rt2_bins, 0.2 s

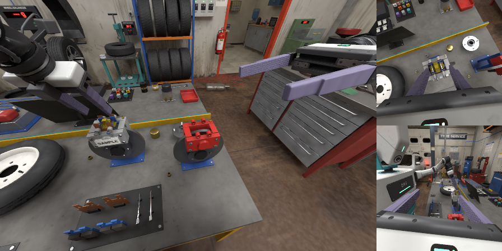R 393 -146 1266, -18 97 -17, 98 16 -14, 128. L 478 292 1130, 42 0 -91, 1 -100 0, 65. Base. Head 0 43. Camera 153 0 1366, 73 0 -68, 0 -100 0

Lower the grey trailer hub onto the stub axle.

0 128 128 128 128 128 128 0 128 128 128 128 128 128 126 134 128 146 128 128
